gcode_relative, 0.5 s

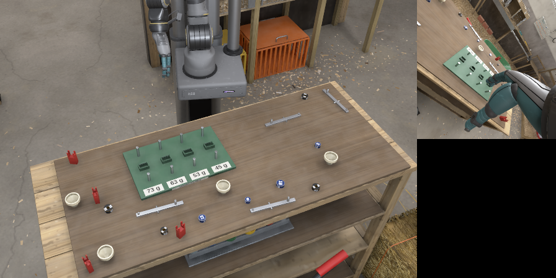R 335 -142 265, -13 -15 -98, 98 15 -15, 81, tips 13 -10 103, 20 89 104, 5 90 105. Base. Camera 1577 -92 1160, -70 6 -72, 9 100 -1

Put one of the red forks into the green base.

G91 G1 X-17.5 Y-27.3 Z-39.3 A6.0 B7.9 C24.9 S80.6
